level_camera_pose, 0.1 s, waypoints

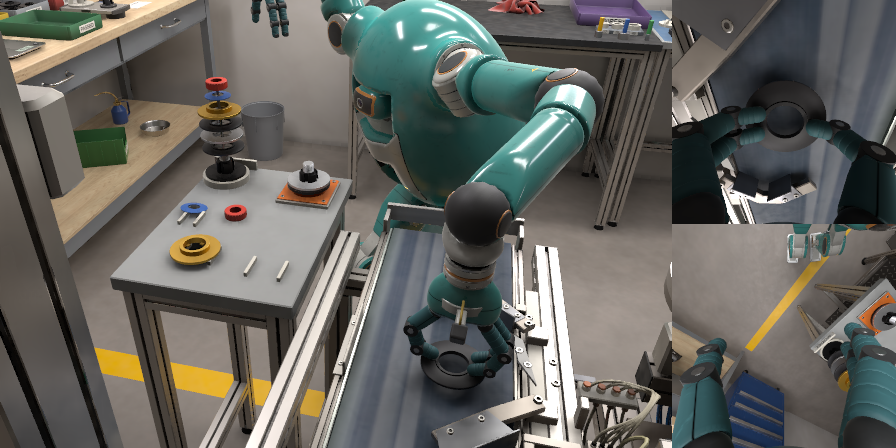R -156 325 1377, 0 100 0, 47 0 -88, 126, tips 0 -75 146, 12 74 147, -12 74 147. L 160 575 564, 0 100 0, -94 0 33, 40, tips 0 31 130, 12 -26 131, -12 -27 131. Base. Camera 597, 0 53 85, 100 0 0
R461581594500600500547500412126t500500500i500500500m500500500 L540644391500600500406500533040t500500500i500500500m500500500 B500500500

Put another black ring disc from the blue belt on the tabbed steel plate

L540639391500600501406500533025t500494498i500503499m500504499
